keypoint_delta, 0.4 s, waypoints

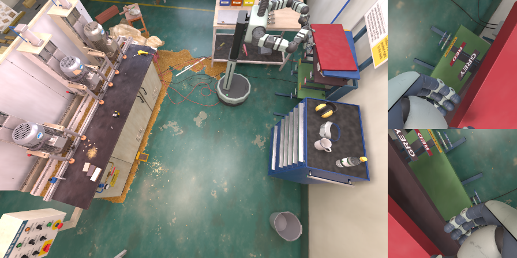R 1094 1220 1316, 99 14 -5, -13 99 4, 33, tips 12 16 105, 18 62 106, 3 63 105, -10 63 102. L 1138 1221 1490, 92 14 -36, 14 -99 -5, 34, tips 12 -15 104, 18 -62 106, 3 -62 106, -10 -63 102. Base. Camera 2327, -6 93 36, 100 6 0

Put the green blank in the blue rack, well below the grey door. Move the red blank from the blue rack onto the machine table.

R502500458501495514500504513t500501500i500500500m500500500r500500500 L481499474502504506503495505t500500500i500499500m500500500r500500500 B500500500
